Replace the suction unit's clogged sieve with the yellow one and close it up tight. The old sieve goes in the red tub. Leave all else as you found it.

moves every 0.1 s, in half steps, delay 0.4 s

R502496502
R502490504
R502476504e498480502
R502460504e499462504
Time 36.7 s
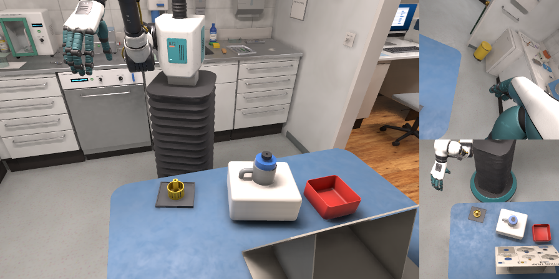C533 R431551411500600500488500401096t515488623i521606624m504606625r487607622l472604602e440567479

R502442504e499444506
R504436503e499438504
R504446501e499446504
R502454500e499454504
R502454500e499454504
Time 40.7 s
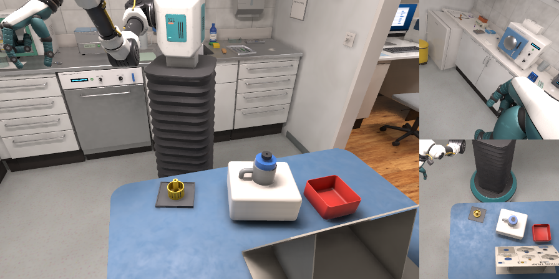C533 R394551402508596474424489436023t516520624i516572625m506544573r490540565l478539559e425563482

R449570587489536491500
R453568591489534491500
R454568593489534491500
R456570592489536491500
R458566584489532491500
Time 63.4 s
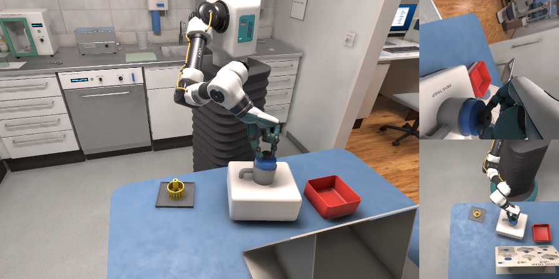C533 R542610398527584453586501550013t515527624i515565625m507545563r489543556l478541551e483595472

hold
R498496502500504502500t499511497i502487496
R500498502500512502500t500504499i501495499
R502498504500542502500t500499500i500501500
R505498505500574500500t501497500i500503500
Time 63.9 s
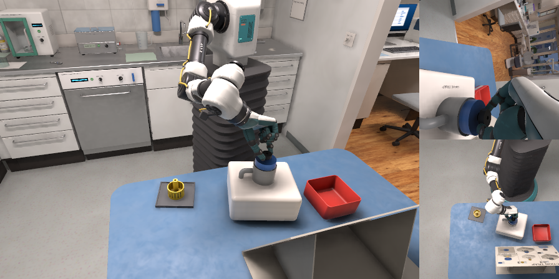C533 R542610398540584463568500573013t516527624i515565625m507545563r489543556l478541551e487590468

R509496509504598501500t501494500i500504500
R511494507512606502500t500496500
R514492502522612501500i500501500
R514494496528616498500
R511496494531622494500i500502500m500499502r500499501l500499501
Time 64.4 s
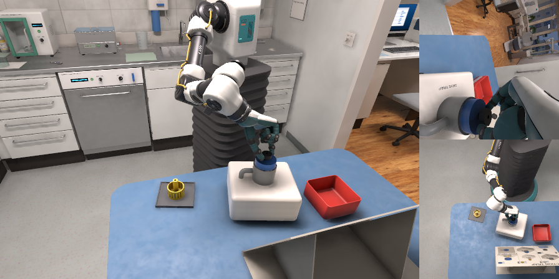C533 R542610398529584455584501554015t516526624i515568626m507545563r489543556l478541551e483595473

R507496493533626488500m500499505r500499502l501498503
R503494494530626480500m500500506r500498506l501498505
R499494494525626475500m500500506r500499504
R498496498518626471500t499500500m499500506r500499507
R496496501510626468500l500500502
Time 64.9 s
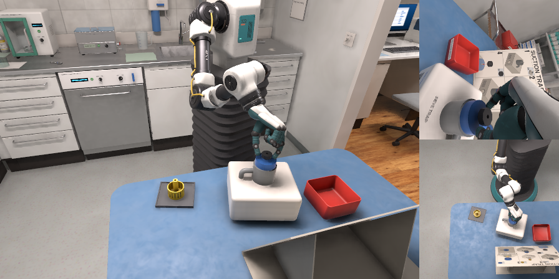C533 R543610397485594469589499454021t516522624i515571626m507544564r490542556l478541552e504606483

R496496502504628465500r500499503
R495498505496626466500m500500502r500500502l500500502
R497498506490624469500l501500502
R499500508482622472500
R501500510479622477500
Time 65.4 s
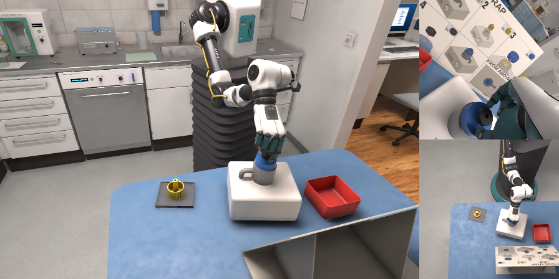C533 R542609397495600499503499400021t515522624i515573626m506544573r490540565l478539557e520603485

R503500510484622486500
R505498507491612495500
R503494506496576501500
R501496504
R499496504500506500500
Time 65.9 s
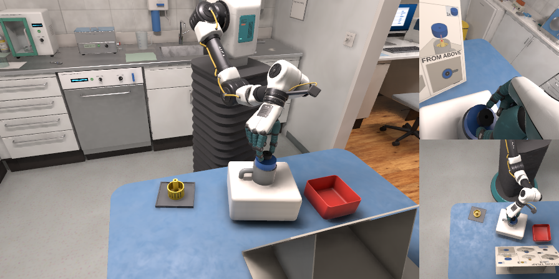C533 R542610397512597480415500447021t515522624i515573626m506544574r490541566l479539559e531598486

hold
hold
Rt500510500i500494499
hold
Rt500504500i500494500
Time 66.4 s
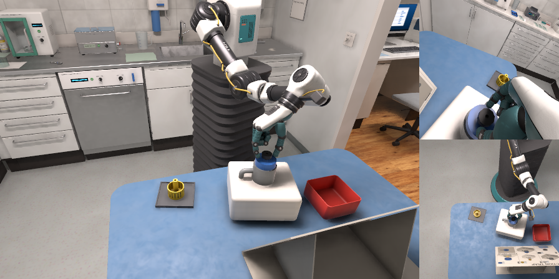C533 R542610397503597474401500488021t515522624i515573626m506544574r490541566l479539559e535591482

Rt500497500i500496500
Rt501504499m500500499r500500499
Rt501512497i501492497m500500497r500500497l500501498
Rt501515496i501491497l501500497
Rm500500497r500500497l501500497
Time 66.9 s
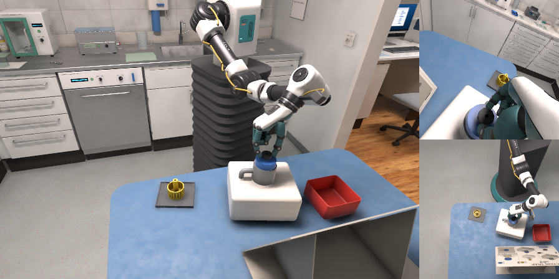C533 R543609398503597474401500487014t515527625i515569625m506544574r490541566l479539559e535591482

R498496502502476500500t501514497i501490498m500500497r500500497l501501498
R496496501504432499500m500500497r500500497l500500498
R494496499509396505500m500500497r500500497l500500498
R498496498516380512500t501515496i502487497m500500497r500500497l500500498
R501496496519380522500i502488497m500500497l500501498
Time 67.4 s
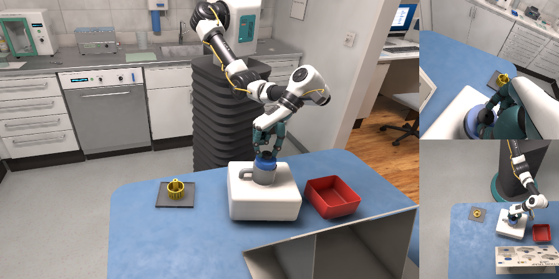C533 R543610398503597474401500487013t515527624i515567625m506544571r490540563l479539557e535591482

R503496496518378528500m500500497r500501497l500501498
R506496499512374533500t500515496m500500497l500501498
R508496501507372535500
R507498505499372536500m500501498r500501499l500501499
R507498507490372536500
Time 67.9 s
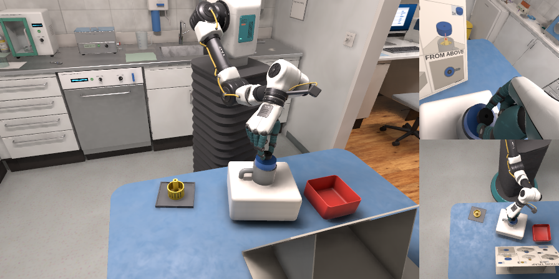C533 R542609397509599494447500415013t516527624i515566625m506544566r490540559l478540553e524602486

R505498509484372532500
R502498512477372527500r500501499
R500500512473374522500
R496500513468372516500
R493500511469376508500
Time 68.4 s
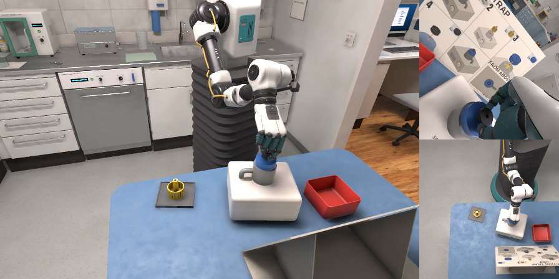C533 R543609397483598490548500412013t516527624i515566625m506545563r490542557l478542551e512605484

R491500509472380500500
R491500505477386495500
R490500501487392496500
R492498497496396497500
R494496499502418498500
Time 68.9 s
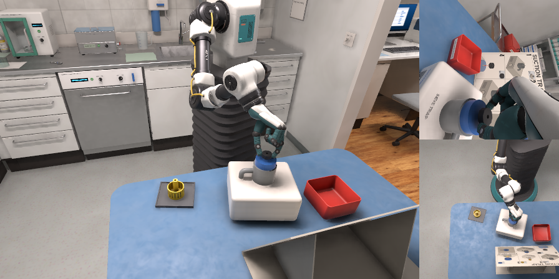C533 R542609398499588453600501499013t515528624i515567625m506545563r490543556l478542551e487603480

R498496500502454498500
R501496504502484500500
Rt499513496i502487496
hold
Rt500510498i502490498
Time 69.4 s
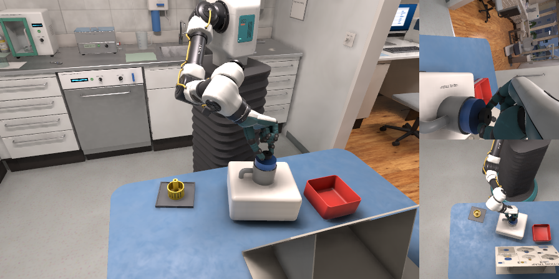C533 R542610398539584461570500571012t515528624i515567625m506545563r490543556l478542551e486590468

R501496504500502500500t501504500i501497500
R501496504500512500500t501500500i500502500
R503498506500542502500t501498500i500504500
R507498507500576502500t500497500i499505500
R511496509504596501500t500497500
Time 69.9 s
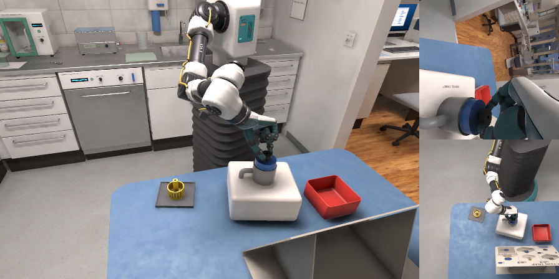C533 R542610398540584463568500573013t514527624i515566625m506545563r490543556l478542551e487590468

R513492506510604503500t500497500i500501500m500499505r500498503l500499501
R514492502521610503500m500498507r500498506l501498505
R514494496528618498500t500498500m500499509r500498506l500499504
R509494493531624492500m500500506r500500503l501498504
R505494491532626486500m500501504r500500502l501498503
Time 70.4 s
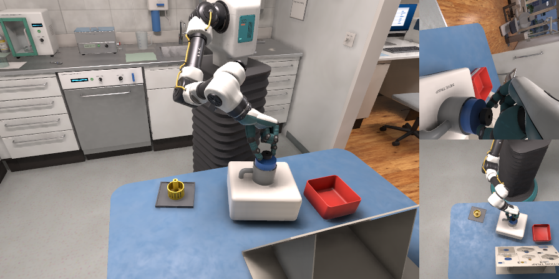C533 R542610398516585451595500531019t515524625i515572625m506545563r490543556l478542551e484601478

R501494494530626480500r500500502l501499503
R499494496523626475500m500500502
R498496498518628471500r500500502
R496496499510626468500r500500502l500500501
R496496501504624467500l500500501
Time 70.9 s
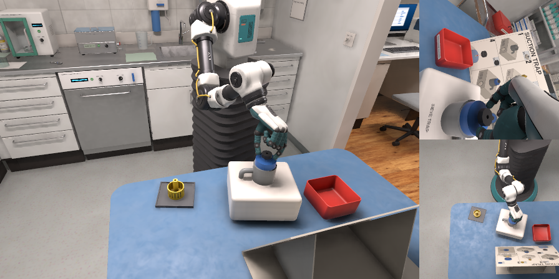C533 R543609397483596478577499437020t515522625i515571625m506543573r490540563l479538557e508605483

R495496505496626466500
R497496506490624469500
R497498508482624472500
R499500508479624477500
R503498508482622486500
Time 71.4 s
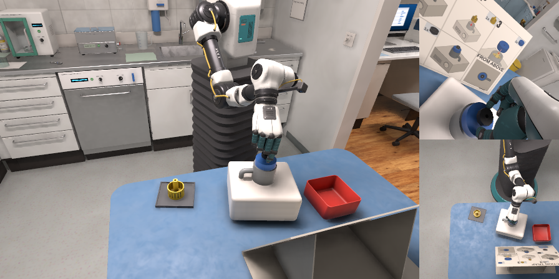C533 R542609397501600499482500402020t515522625i515571625m506543574r490540566l479539559e521602485

R505498507491614495500
R505494505496574501500
R501496504498532500500
R499496504500506500500
hold
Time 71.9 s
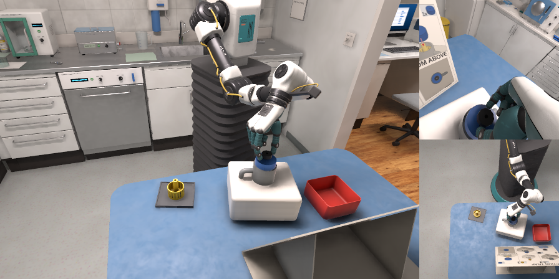C533 R542610397511597478410501456020t515522625i515571625m506543574r490540566l479539559e531598486

hold
hold
hold
hold
R502498502
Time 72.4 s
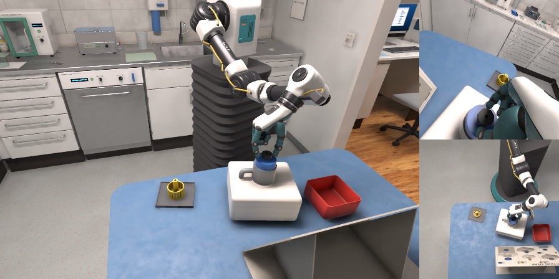C533 R542609398503597474401500487020t515522625i515571625m506543574r490540566l479539559e535591482

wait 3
Rt500506500i500491500
hold
Rt500506500i500495500
Rt500501499
Rt501507498i501493498m500500499r500500499
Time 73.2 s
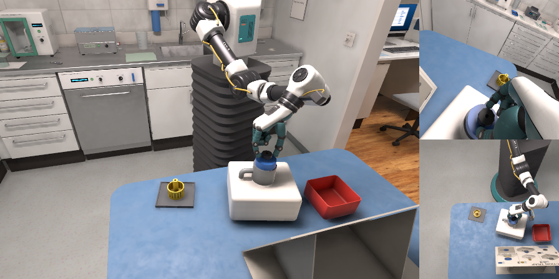C533 R543610397503597475401500487020t515522625i515571625m506543574r490540566l479539559e535591482

Rt501512497i502487497m500500497r500500497l500501498
Rt501515496i502484495l501500497
Rm500500497r500500497l501501497
R501496504500476500500t500510498i501489497m500500497r500500497l501501497
R498496502504432499500t500506499i501493499m500500497
R496496501509396505500i501492498m500500497r500500497l500500498
R498494498516382512500t500508498i502490497m500500497l500500498
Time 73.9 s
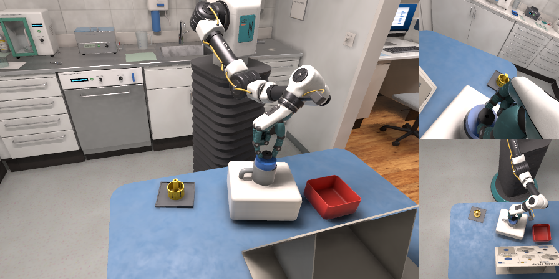C533 R542610397503597475401500487013t515527624i515566626m507543572r490540563l479539557e535591482

R502494498519380522500t500511498i502488497m500500497r500501497l500500498
R506494497518378528500t499512497i502487497m500500497l500501498
R506496499514374532500t499514496i502485496m500500497
R506496503507372535500m500501498r499501499l500501499
R507496505499372536500t500514496m500501498r499501499
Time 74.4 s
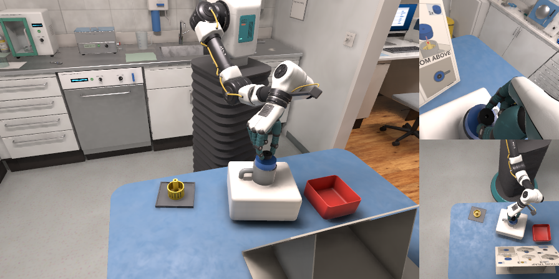C533 R542609397512599488430500428014t516526624i515566625m507543567r491540559l479540553e526601486

R505496507490374536500m500501499l500501499
R503496510484374532500r500501499
R502498512477374527500
R497498510473374522500
R493498511468372514500
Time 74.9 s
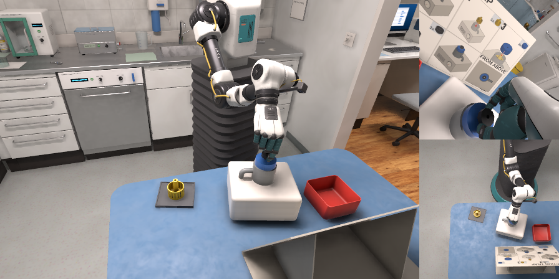C533 R543609397488599496529500404013t516527624i515566625m507544563r490542557l479541552e515604484

R491498509467374508500
R489498506470382502500
R488496504475386497500
R490494499487392494500t497514497
R491492495496396497500
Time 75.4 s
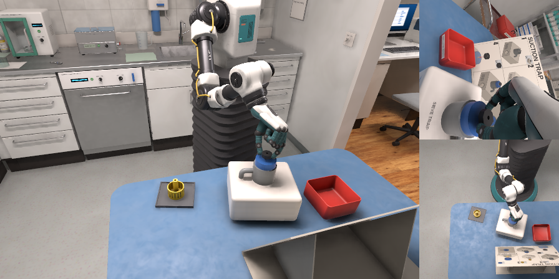C533 R543610398491591459598500479013t517527624i515566625m507545563r490543556l478542551e493605481

R495490495500418498500
R500490498502454498500
hold
hold
hold
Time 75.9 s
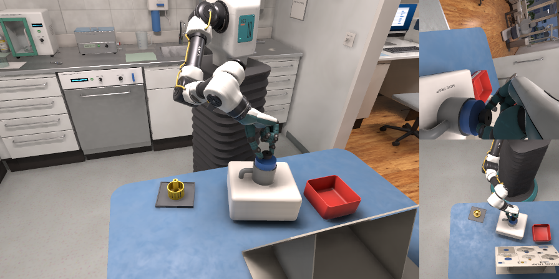C533 R542610398531584455581501558013t517528624i515566625m507545563r490543556l478542551e483594472

R501496504500500500500
hold
hold
hold
R501496504500500500500
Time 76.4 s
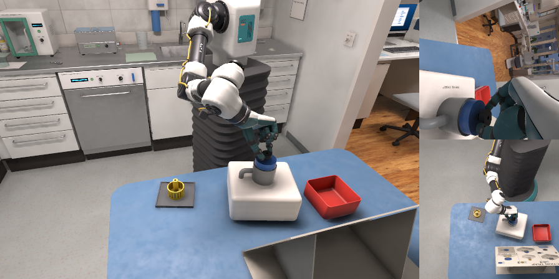C533 R542609398540584463568500574013t517527625i516566625m507545563r490543556l478542551e487590468

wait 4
R504492501500504500500t499507498i501493498
R506490499500512500500t501500500i500499500
R508492501500544500500t500498500i500502500
R509494505498576500500t499496500i500504500
R509496509504598501500t498495500i500505500m500499503r500499502l500499501
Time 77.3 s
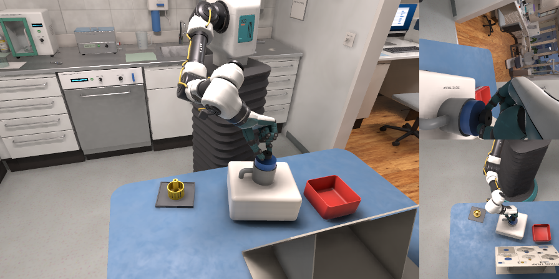C533 R542610398540584463568500574013t515527625i515565625m507545563r490543556l478542551e486590468

R511494507512604502500m500499506r500497503l501497503
R512494500523610503500t499498500r500498506l500499504
R514496496530618500500m500500506r500499504l500499503
R511496494531622494500t500501500m499500506r500500503l500501504
R507496493530626486500r500500502l501499504
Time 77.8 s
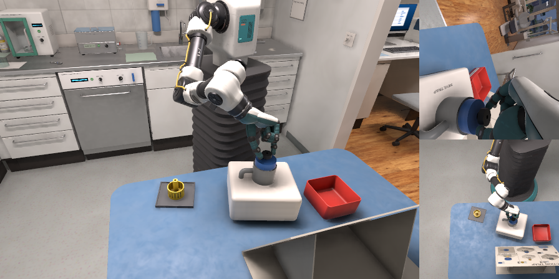C533 R542609398517585450595500531020t515522625i516571626m507544565r490542557l478541551e484601478

R501496494530628480500r500500502l501499504
R497496494525628475500m500500501r500500502
R496496497518628471500r500500502
R494498501510626468500r500500502
R494498503504626467500
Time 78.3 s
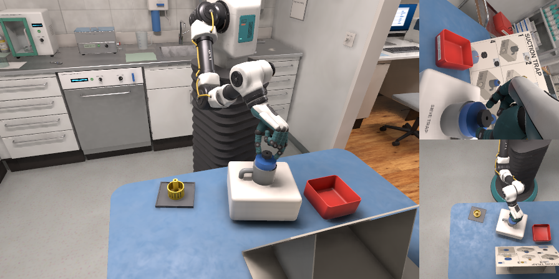C533 R543609397483596477578498437021t515522625i516572626m506543573r490540563l479540558e509605483

R495500505496626466500
R497498506490626467500
R497500508482624472500
R499500510481622478500
R501500508484622488500
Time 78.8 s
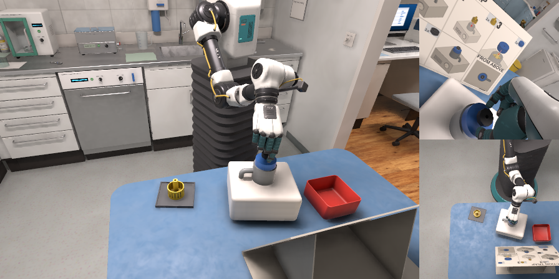C533 R543609397501600499482499402021t515522625i516573626m506543574r490540566l479539560e522602485

R505498507491612495500
R503496506496576501500
R501496504498534500500
hold
R499496504
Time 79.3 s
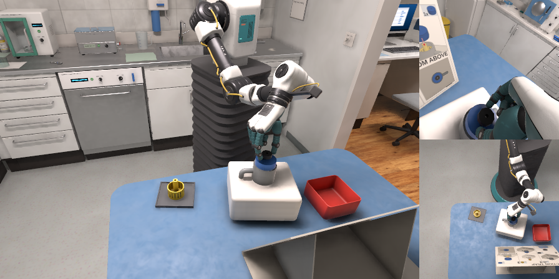C533 R542609397509597477407501464021t515522625i516573626m506543574r490540566l479539560e533594484

hold
hold
Rt500507500i499494500
hold
Rt500506500i500493500
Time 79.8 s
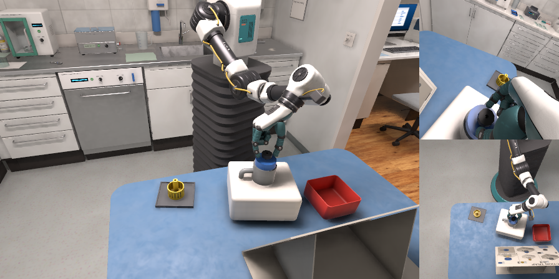C533 R542609398504597474401500488021t515522625i516573626m506543574r490540566l479539560e535591482

Rt500502499i500497499
Rt501507498i501492498m500500499r500500499l500500499
Rt501513496i502487496m500500497r500500497l500500497
R500496502500492500500t501516496i502485496
R498496502502456502500m500500497r500500497
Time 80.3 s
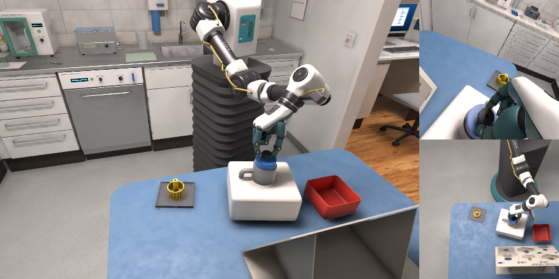C533 R543609398504597474401500487014t515526625i515568626m506543574r490540566l479539560e535591482

R496496501504414501500m500500497r500500497l501501497
R496496499513386508500m500500497
R499494496518378516500m500500497r500500497
R503494496519376526500m500500497r500500497l500500498
R506496497516374530500
R508496501509374535500m500500497r500501498l500500498
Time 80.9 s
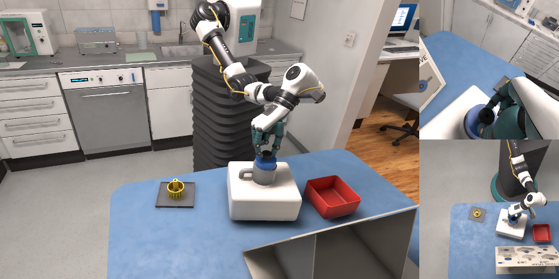C533 R542609398511597480412501453012t516528624i515566625m506543569r490540561l479540555e529599486

R508496503503374536500
R507496505495372537500
R505496507486372534500m500501498r499501499l500501499
R504498512480372529500
R502498512475374525500
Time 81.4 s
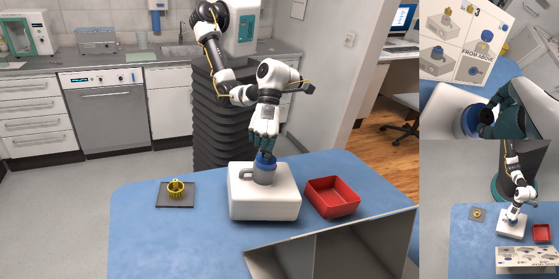C533 R543609397496600500497500400012t516528625i515566625m506543565r491540558l479540552e519603484

R498500512470374518500m500501500r500502499l500501499
R495500511465372513500
R491498509468378504500
R491498507473384497500
R490496503481390494500t498515495
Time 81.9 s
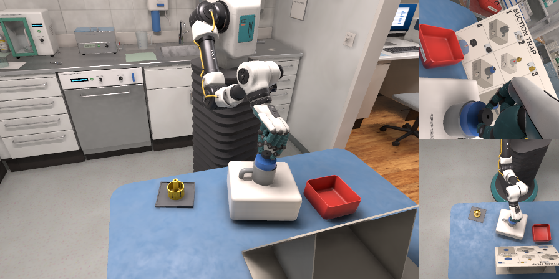C533 R543609398482595476580500440012t516528625i515566625m506544563r490541557l478541551e507605483

R490494499491394495500
R494492497498402498500
R498492498500434498500
R500492502
R501492506500494500500
